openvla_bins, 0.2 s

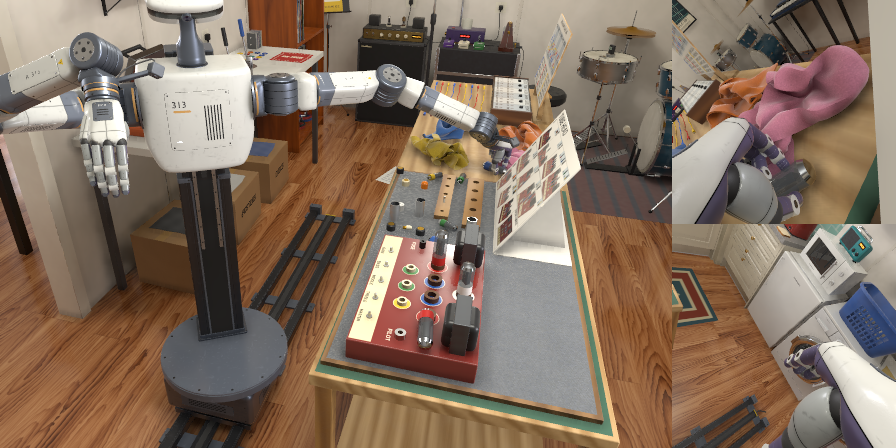R -401 -92 1020, -2 86 51, 28 50 -82, 96, tips 15 -12 123, 21 106 124, 4 106 125, -13 107 122, -28 104 102. L 550 -185 1822, 7 79 61, -73 46 -51, 14, tips 15 -26 124, 15 -66 125, 6 -44 71, -10 -40 62, -21 -39 56. Base. Camera 788, 2 -86 -51

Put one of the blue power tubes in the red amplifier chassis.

128 128 128 128 128 128 255 128 128 128 128 128 128 128 128 128 128 128 128 128 128 128 128 128 128 128 128 128 0 128 128 128 128 128 128 128 128 127 128 128 127 128 127 127 128 128 128
